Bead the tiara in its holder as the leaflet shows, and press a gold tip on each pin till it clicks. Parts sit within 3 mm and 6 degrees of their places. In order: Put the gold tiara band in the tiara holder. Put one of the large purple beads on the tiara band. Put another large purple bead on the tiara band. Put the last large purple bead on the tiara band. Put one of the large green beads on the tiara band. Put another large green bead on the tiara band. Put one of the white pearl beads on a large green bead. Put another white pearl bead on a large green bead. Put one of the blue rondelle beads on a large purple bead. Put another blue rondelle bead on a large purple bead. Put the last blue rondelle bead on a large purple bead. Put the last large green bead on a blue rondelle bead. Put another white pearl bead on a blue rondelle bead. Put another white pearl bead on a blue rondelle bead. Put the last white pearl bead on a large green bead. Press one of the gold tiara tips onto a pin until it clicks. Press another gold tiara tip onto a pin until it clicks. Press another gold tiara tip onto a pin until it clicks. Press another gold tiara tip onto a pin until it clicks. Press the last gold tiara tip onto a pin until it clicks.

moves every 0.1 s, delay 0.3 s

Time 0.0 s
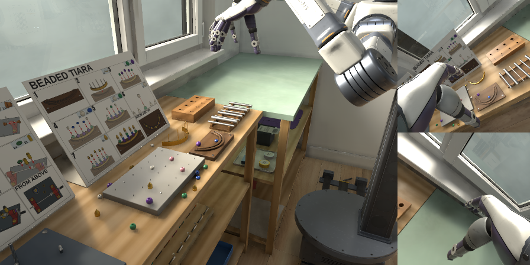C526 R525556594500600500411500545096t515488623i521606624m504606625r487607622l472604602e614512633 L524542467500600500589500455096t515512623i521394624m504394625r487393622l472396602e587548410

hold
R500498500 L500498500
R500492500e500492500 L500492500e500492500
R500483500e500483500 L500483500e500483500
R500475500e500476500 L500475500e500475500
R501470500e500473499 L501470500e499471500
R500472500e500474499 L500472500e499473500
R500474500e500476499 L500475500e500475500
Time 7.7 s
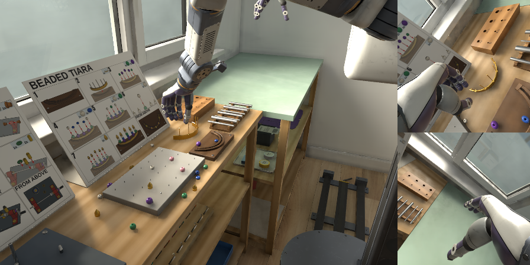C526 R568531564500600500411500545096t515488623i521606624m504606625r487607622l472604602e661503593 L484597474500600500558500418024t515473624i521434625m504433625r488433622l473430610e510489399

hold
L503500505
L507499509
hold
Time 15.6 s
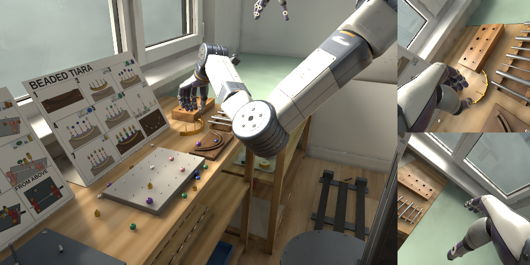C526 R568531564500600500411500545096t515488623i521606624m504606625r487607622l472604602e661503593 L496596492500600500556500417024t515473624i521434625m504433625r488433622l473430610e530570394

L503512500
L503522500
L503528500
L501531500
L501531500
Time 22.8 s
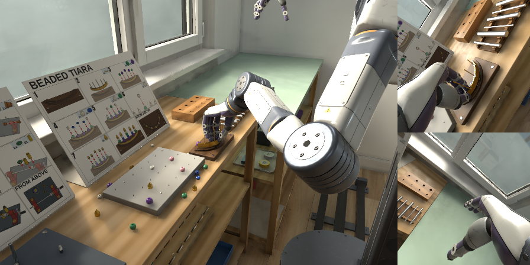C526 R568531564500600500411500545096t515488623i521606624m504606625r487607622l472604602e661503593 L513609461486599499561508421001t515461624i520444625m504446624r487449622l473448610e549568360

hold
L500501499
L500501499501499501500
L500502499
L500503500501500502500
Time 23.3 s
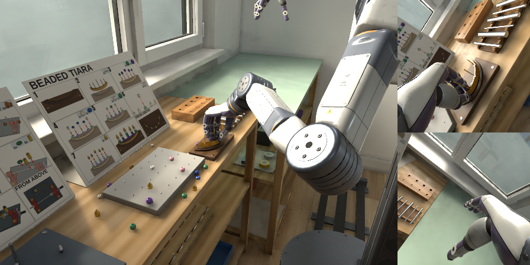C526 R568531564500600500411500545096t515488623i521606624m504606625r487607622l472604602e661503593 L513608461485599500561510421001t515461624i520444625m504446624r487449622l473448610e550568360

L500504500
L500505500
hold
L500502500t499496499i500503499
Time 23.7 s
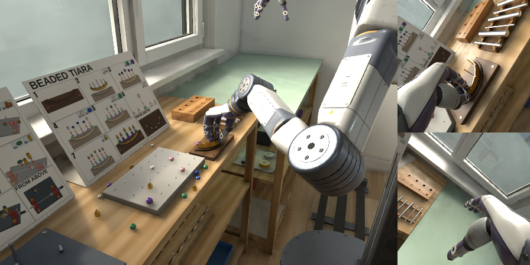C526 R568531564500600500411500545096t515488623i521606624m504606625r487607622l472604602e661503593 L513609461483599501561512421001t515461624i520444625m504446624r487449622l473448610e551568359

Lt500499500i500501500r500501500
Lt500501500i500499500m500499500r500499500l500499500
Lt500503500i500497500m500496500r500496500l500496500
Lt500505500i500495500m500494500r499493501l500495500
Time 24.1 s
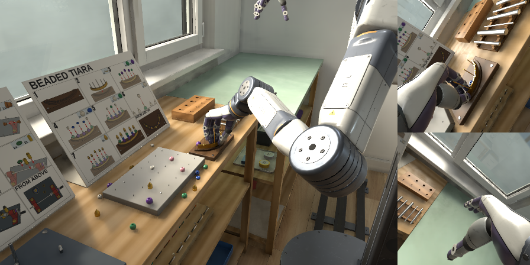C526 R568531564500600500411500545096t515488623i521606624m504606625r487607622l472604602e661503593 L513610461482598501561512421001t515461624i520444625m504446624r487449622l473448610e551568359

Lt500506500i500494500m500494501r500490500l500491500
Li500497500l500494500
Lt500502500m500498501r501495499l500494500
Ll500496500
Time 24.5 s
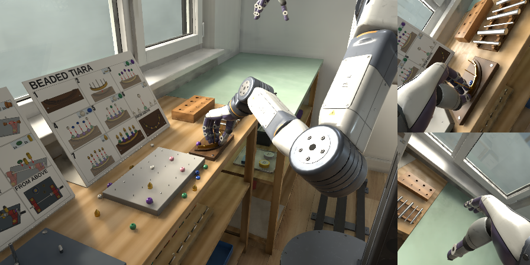C526 R568531564500600500411500545096t515488623i521606624m504606625r487607622l472604602e661503593 L513610461483598501561512421009t515465625i520440625m504442624r487444622l473444610e551568359

Lm500499500
hold
Li501500500
hold
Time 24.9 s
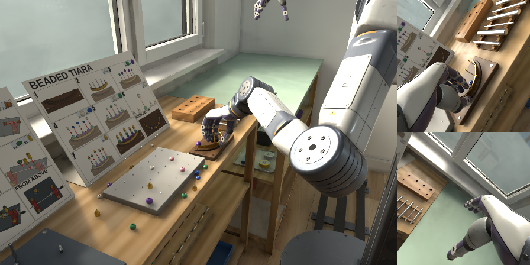C526 R568531564500600500411500545096t515488623i521606624m504606625r487607622l472604602e661503593 L513610461483598501561512421014t515468625i520438625m504439625r487438622l473437610e551568359

hold
L500494500
L500486500
L500474500
L500466500
L500461500
L500462500
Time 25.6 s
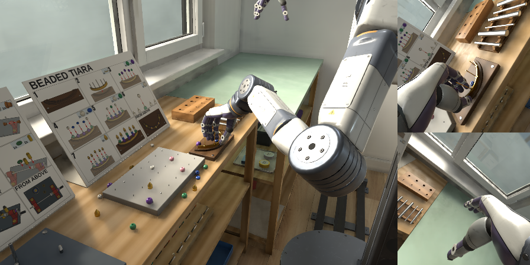C526 R568531564500600500411500545096t515488623i521606624m504606625r487607622l472604602e661503593 L513607461483598501561512421015t515468625i521438625m504438625r487438621l473436610e550567359

L500468501
L499478500
L500488500
hold
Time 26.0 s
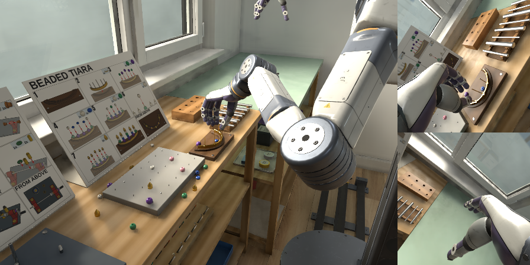C526 R568531564500600500411500545096t515488623i521606624m504606625r487607622l472604602e661503593 L513594461482598501561512421015t515468625i521438625m504438625r487438621l473436610e546564359

L500499500
hold
hold
Lt500501500i499498501
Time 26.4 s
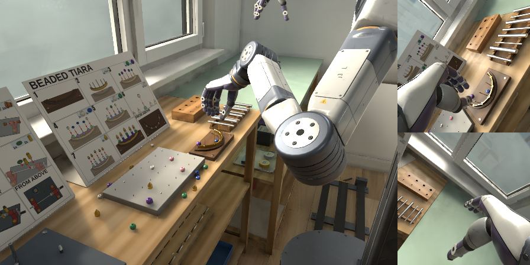C526 R568531564500600500411500545096t515488623i521606624m504606625r487607622l472604602e661503593 L513588461483598501561512421015t515468625i521438625m504438625r487438621l473436610e543563360

Lt500510502i499487503m500507494r500505497l500501499
Lt500526502i497472502m501518476r502518484l503512494
Lt501535500i496463498m502518461r503525463l507524477
Lt500534497i495469496m502509463r502516457l506524460
Lm501500474r501504463l503511459
Lm500499488l500501474
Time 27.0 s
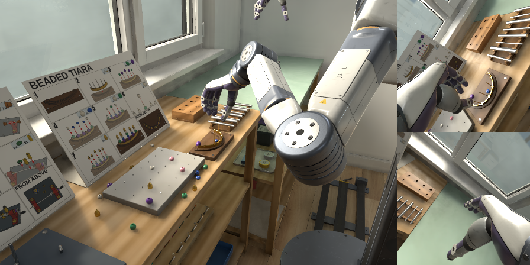C526 R568531564500600500411500545096t515488623i521606624m504606625r487607622l472604602e661503593 L513588461483598501561512421034t515484627i519418628m505452610r489450611l475444606e543563360

Lr500498494l500499492
Lm500500498r500500498l500500498
Ll500500498
Lm500500499r500500498l500500498
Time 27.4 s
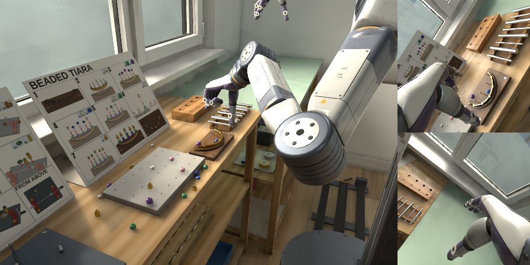C526 R568531564500600500411500545096t515488623i521606624m504606625r487607622l472604602e661503593 L513588461483598501561512421070t515511623i515395624m506456577r490460569l479461563e543563360

Ll500500499
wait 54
L499501502500503498500t501492501i500505501
L499502503500507496500t501484501i500512501
L498504503499512494500t500485501i500512501
L498507503499515493500t500487500i500508499
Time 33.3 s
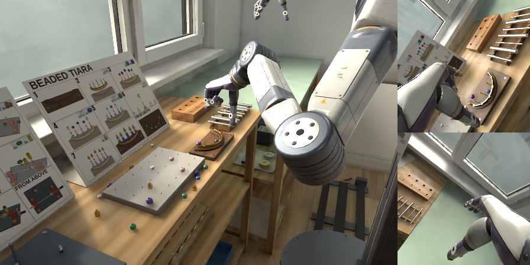C526 R568531564500600500411500545096t515488623i521606624m504606625r487607622l472604602e661503593 L513588461483598501561512421071t515512623i515396624m506456574r490460566l479461560e543563360

L497509504500517492500t500487500i500509499
L497511504500517492500t500486500i500511500
L497511505500518492500t500487500i500513500
L497512505500518492500t500490500i500512500
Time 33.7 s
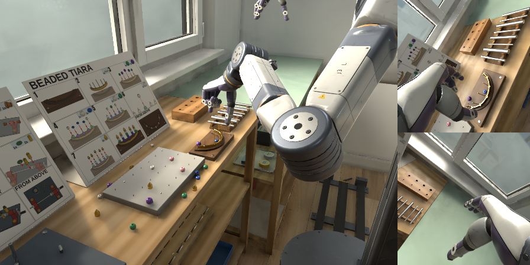C526 R568531564500600500411500545096t515488623i521606624m504606625r487607622l472604602e661503593 L512590463491600502548506412046t515494624i515410625m506456574r490460566l479461560e541559359

L497512505500518492500t500492500i500512500
L497512505500517492500t500492500i500512500
L498512505499517492500t500492500i500510500
L498512505499518492500t500497499i500504499m500500499r500500499l500499499
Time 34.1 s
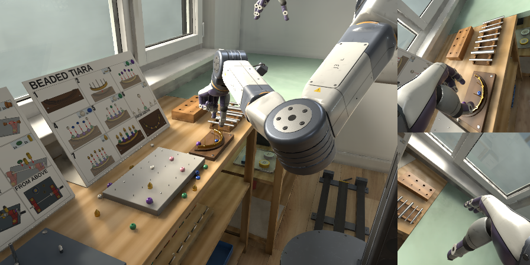C526 R568531564500600500411500545096t515488623i521606624m504606625r487607622l472604602e661503593 L512594464501600503529502404025t515480624i515423625m506456574r490460566l479461560e538557360

L497512506499518492500t500498500i500503500m501500500r499500500
L497512506499518492500t500498499i500503499m500500499
L497510505499517492500t500496499i500506499m500500497r500499498l500500498
L498509504500517492500t500499500i500501500m499500500r500500501l500500501
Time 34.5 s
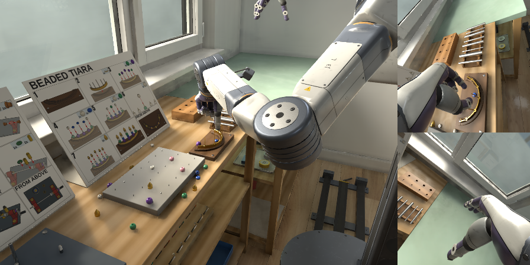C526 R568531564500600500411500545096t515488623i521606624m504606625r487607622l472604602e661503593 L511599466512599500506500400011t515472624i516435625m506456574r490460566l479461560e534558366

L499510503500511495500t500497499i500503499m500500499r500500499l501500499
L500512502500505498500t500501501i500499501m500500502r500500501l501500501
L500509501t500497499i500503499m500500499r500500498l501500499
Lt500501501i500499501m500500502r500500501l500500501
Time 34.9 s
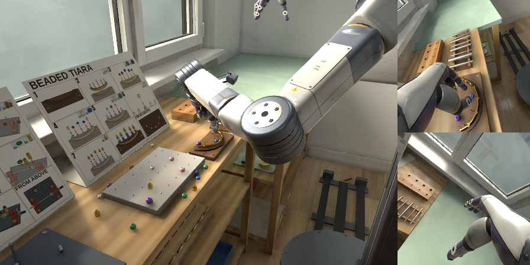C526 R568531564500600500411500545096t515488623i521606624m504606625r487607622l472604602e661503593 L511603468522597496482500402006t515469623i516439625m506456572r490460565l478461558e531561375

Li500498501
Li499497501
hold
L500502500
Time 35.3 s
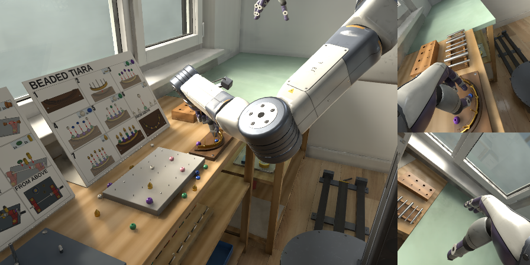C526 R568531564500600500411500545096t515488623i521606624m504606625r487607622l472604602e661503593 L511606468524597495478500402007t515469624i516438626m506457574r490460566l479461559e530562377

L499505500
L499509500
L499511500
L500511500
L500510500
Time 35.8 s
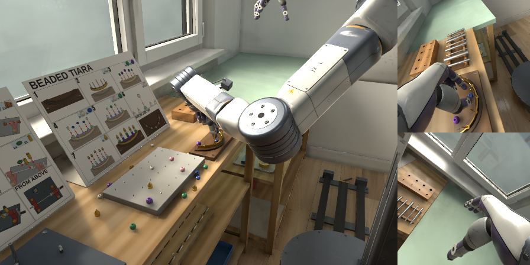C526 R568531564500600500411500545096t515488623i521606624m504606625r487607622l472604602e661503593 L510607468524597495478500402008t515470624i515437626m506457574r490460566l479461559e530563377

L500507500
L500504500
hold
hold
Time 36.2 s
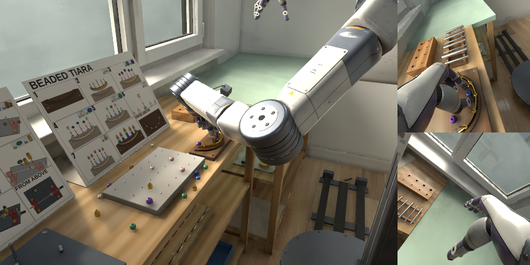C526 R568531564500600500411500545096t515488623i521606624m504606625r487607622l472604602e661503593 L510612468524597495478500402008t515470624i515437626m506457574r490460566l479461559e531564378

Lt500498499i501503499
Lm500500498r500500499l500500499
Lt500499500i500502500m500500499r501500500l500501500
Lt500499500m500500499r500500499l500500499
Lm500500499r500500499
Li500501500r500500498l501500499
Lt499497501i500502500m500500501r500500501l501500501
Lt499500500m500500501r500500501l500500501
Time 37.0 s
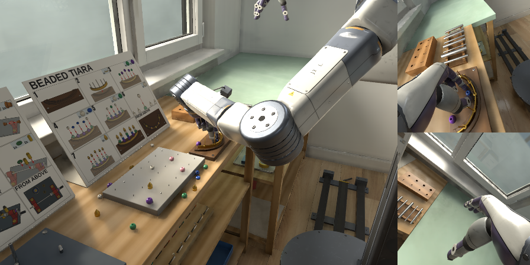C526 R568531564500600500411500545096t515488623i521606624m504606625r487607622l472604602e661503593 L510612468524597495478500402004t516467624i516440625m506456573r490460565l478461558e532564378

Lt500498500m500500502l500500501
Li500503499m499500500
Lt500501500i500501500m500500501
Lt500499500i500502500m500500499l500500499
Lm500500498r500500499
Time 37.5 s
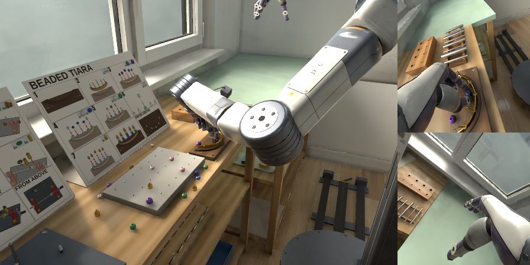C526 R568531564500600500411500545096t515488623i521606624m504606625r487607622l472604602e661503593 L510612468524597495478500402001t515466624i516442625m506457574r490460566l479461559e531564378

Lr500500498l500500498
Li500498500m500500501r500500501l500500501
hold
L497500502
L494500504
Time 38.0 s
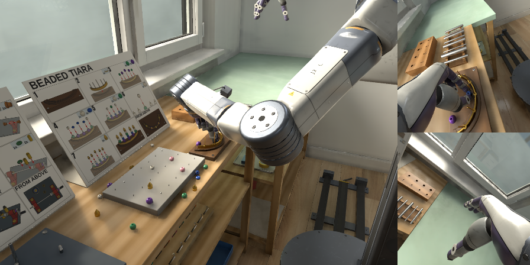C526 R568531564500600500411500545096t515488623i521606624m504606625r487607622l472604602e661503593 L510612468524597495478500402000t515465624i516443625m506457573r490460564l478461558e531564378

L491500506
L490500506
L490500507
L490500506
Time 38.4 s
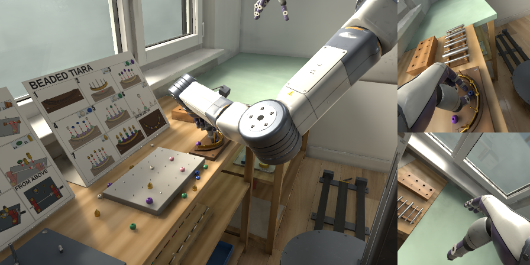C526 R568531564500600500411500545096t515488623i521606624m504606625r487607622l472604602e661503593 L509612469524597495478500402001t515465624i516442625m506456574r490460566l478461560e531564379

L491500506
L491500505t500506500i499494500
L494500504
hold
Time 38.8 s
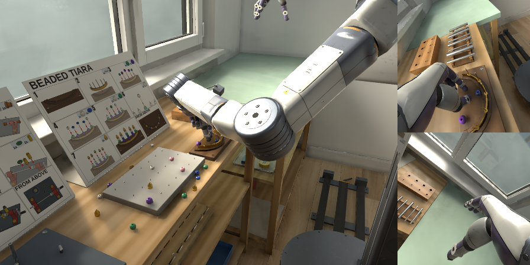C526 R568531564500600500411500545096t515488623i521606624m504606625r487607622l472604602e661503593 L505612472524597495478500402001t515465624i516442625m506456574r490460566l478461560e529565384

hold
hold
hold
L503500498500501500500t500498500i500502500r500500499
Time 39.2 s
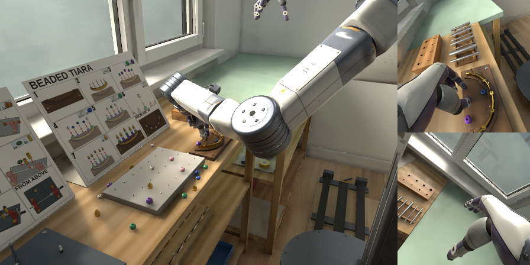C526 R568531564500600500411500545096t515488623i521606624m504606625r487607622l472604602e661503593 L503612473524597495478500402009t515470624i515436625m506456574r490460566l478461560e528565385

L507500495501502500500m500500498r500500498l501500499
L510500494501503500500m500500499r500500499l501500500
L511500493502503499500t500499500i500502500m500500499r500500499l500500499
L510500493501503499500m500500501r500500501l500500501
L510501493501503499500t500499500i500502500m500500499r500500499l500500499
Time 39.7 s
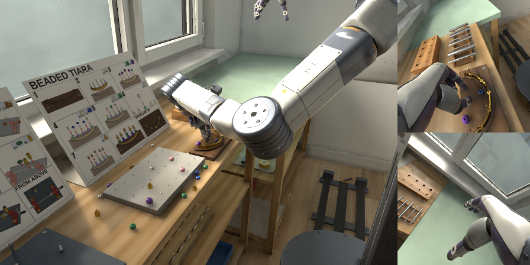C526 R568531564500600500411500545096t515488623i521606624m504606625r487607622l472604602e661503593 L505612472523597495476501403007t515469624i515438625m506456573r490460565l479461559e529565383

L510500494501503500500i500502500m500500501r500500501l501500500
L510500495501503500500t500499500m500500499r500500499l500500499
L507500496t500497500i501504500m500500501r500500501l500500501
Lt500496500m500500501
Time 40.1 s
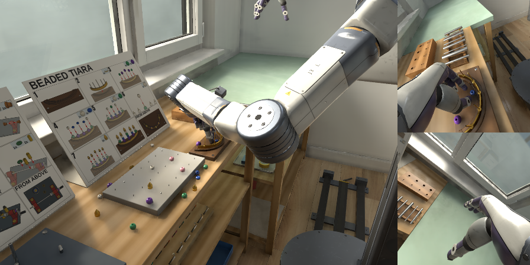C526 R568531564500600500411500545096t515488623i521606624m504606625r487607622l472604602e661503593 L509612469524597496472503404005t515468624i516440625m506456573r490460565l479461559e531565380

Li500502500
Lt500499500i500502499
Li500502499m500500499r500500499l500500499
Li500503499m500500498r500500498l500500498
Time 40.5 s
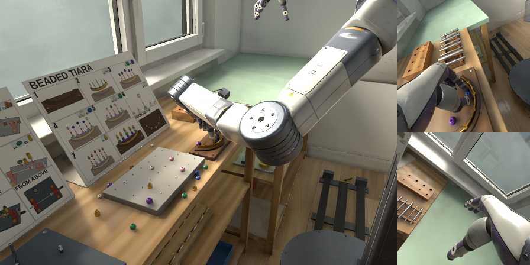C526 R568531564500600500411500545096t515488623i521606624m504606625r487607622l472604602e661503593 L511612468524597496470503405001t515465624i516443626m506457574r490460566l479461560e531565379

Lt500498500
L499500500i500502500m500500498
L497500501r500499499
L494500503t500498499
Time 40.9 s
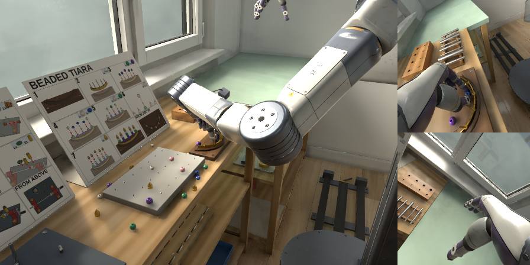C526 R568531564500600500411500545096t515488623i521606624m504606625r487607622l472604602e661503593 L511612468524597496470503405000t515466624i516444625m506456573r490460564l478461558e531565379

L491500505t500498499i500503499
L490501506t500498499
L489500508i500501500
L489500508l501500499
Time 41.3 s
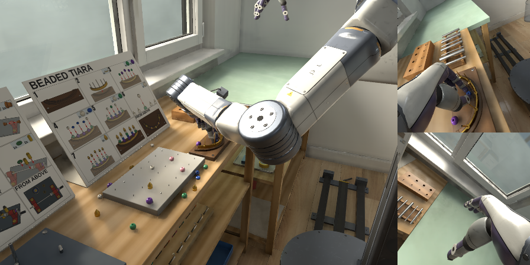C526 R568531564500600500411500545096t515488623i521606624m504606625r487607622l472604602e661503593 L509612469524597496470503405000t515464624i516445625m506456571r490459563l478461558e531565380

L489500508t500500501i500497501m500500503r500501503l500500502
L491500506t500501501i500497500m500500502r500500502
Lt500504501i499494500m500500503l500500502
L498500501t500508500i499491500m500500501r500500501
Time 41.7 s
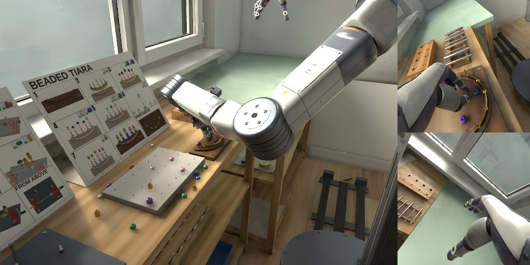C526 R568531564500600500411500545096t515488623i521606624m504606625r487607622l472604602e661503593 L505612472524597495470503405000t515463624i516446625m506456572r490459564l479461558e529565385

Lt500508500i499491500
Lt500507500
Lt500505500
hold
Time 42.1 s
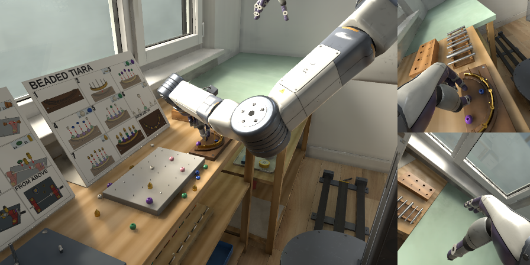C526 R568531564500600500411500545096t515488623i521606624m504606625r487607622l472604602e661503593 L504612473524597496470503405007t515469624i516437625m506456574r491460566l479461560e528565386

Lt500503500
hold
hold
hold
L503500498t500496500i500504500
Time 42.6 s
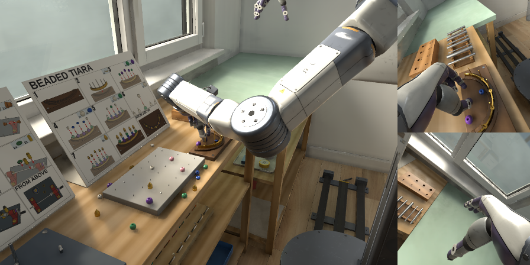C526 R568531564500600500411500545096t515488623i521606624m504606625r487607622l472604602e661503593 L504612473524597496470503405013t515474624i515434625m506456574r491460566l479461560e528565386

L507500495t500495500
L509500493e503498488
L510500493t500498500i499500500e503497488
L510500494i500501500m500500499r500500499l500500499
L510500494m500500498
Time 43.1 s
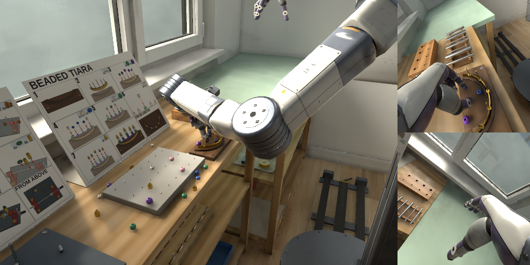C526 R568531564500600500411500545096t515488623i521606624m504606625r487607622l472604602e661503593 L506612471524597495470503405008t515470624i515438625m506457574r491460566l479461560e529565384

L510501493500499500500i500502500r500500498l500500498
L509500494t500499500m500500501r499500500l501500500
L506500496m499500500
Lt500498500i500501500r499500500l501500500
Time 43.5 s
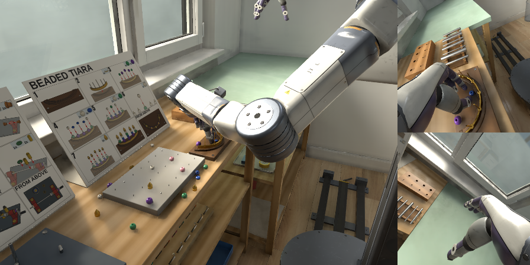C526 R568531564500600500411500545096t515488623i521606624m504606625r487607622l472604602e661503593 L509612469524597496471503404007t515470624i515439625m507456573r491460565l478461559e530564380

L501501500m500500499r500500499l500500499
Li500501500m500500499
Lt500499500i500501500
hold
Li500501500
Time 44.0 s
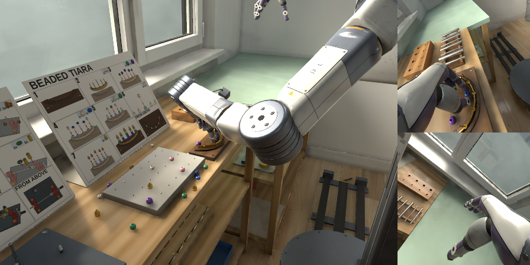C526 R568531564500600500411500545096t515488623i521606624m504606625r487607622l472604602e661503593 L511612468524597496471503404004t515468624i516440625m506457573r490460564l479461558e531564378

Lt501498500
L500500500i500501500
L499500500
L498500501i500502500
L496500501t500499500
L495500502
L496500501t500498500
L497500501i500502500
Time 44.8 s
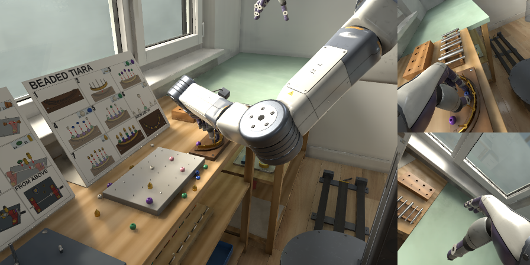C526 R568531564500600500411500545096t515488623i521606624m504606625r487607622l472604602e661503593 L511612468524597496471503404001t515466624i516442626m506456572r490460564l479461558e531564379

Li500502499
hold
Lt500498499
hold
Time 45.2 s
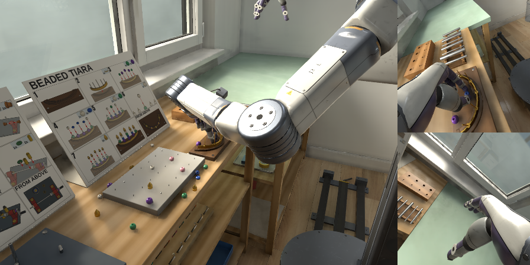C526 R568531564500600500411500545096t515488623i521606624m504606625r487607622l472604602e661503593 L509612469524597496471503404001t515465624i516442626m506456572r490460564l479461558e531564379

L497500502
L494500505t500498500
L491500507
L490501508
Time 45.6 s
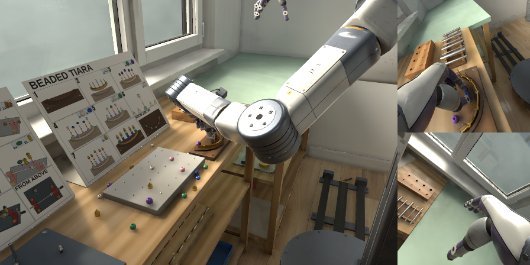C526 R568531564500600500411500545096t515488623i521606624m504606625r487607622l472604602e661503593 L509612469524597496471503404000t515465624i516443625m506456572r490460564l479461558e531564380

L490501508
L491501507i500501500
Lt500499500
L498500502t500501500i500499500
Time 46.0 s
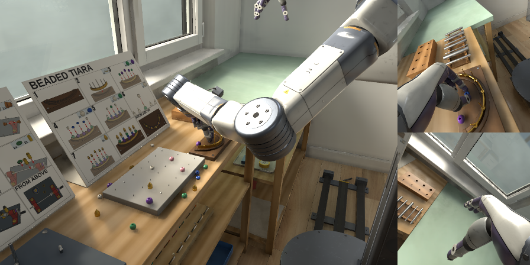C526 R568531564500600500411500545096t515488623i521606624m504606625r487607622l472604602e661503593 L506612471524597496471503404000t516465624i516443625m506456572r490460564l479461558e529565384

Lt500504500i500497500
Lt499506500i499494500
Lt499507500i499492500m500500501r500500501l500500501
hold
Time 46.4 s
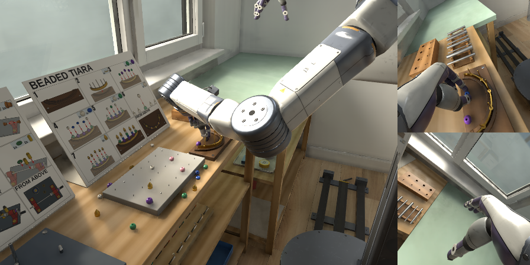C526 R568531564500600500411500545096t515488623i521606624m504606625r487607622l472604602e661503593 L504612473524597496471503404000t516465625i516443625m506456572r490460564l479461558e528565386

Lt500504500m500500502r500500502
Lt500503500l500500501
Li500499500
hold
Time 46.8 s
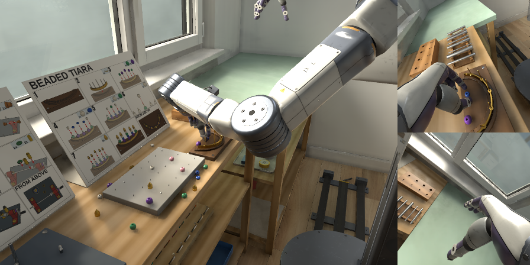C526 R568531564500600500411500545096t515488623i521606624m504606625r487607622l472604602e661503593 L504612473524597496471503404011t515472624i515436625m506456573r490460565l478461559e528565386

Ll501500500
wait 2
L499494498
L498489497500499500500
L497488496500495500500t500499500
L498492497500490500500
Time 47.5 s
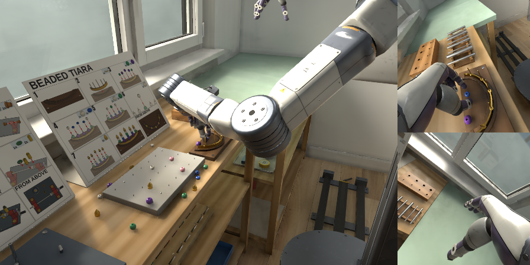C526 R568531564500600500411500545096t515488623i521606624m504606625r487607622l472604602e661503593 L504612473524597496471503404013t515474624i515435625m506456574r490460566l479461559e528564385

L499496497499485500500
L499498497499483501500
L499498497499482501500
L499498497499481501500
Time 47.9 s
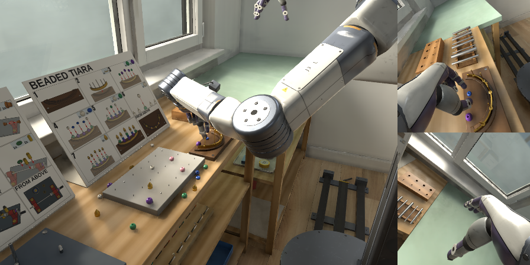C526 R568531564500600500411500545096t515488623i521606624m504606625r487607622l472604602e661503593 L503608471524597498483502402012t515473624i515435625m506456574r490460566l479461559e529563381

L499498497499481501500
L499499497499481501500
L499498497499481501500
L499498497499481501500
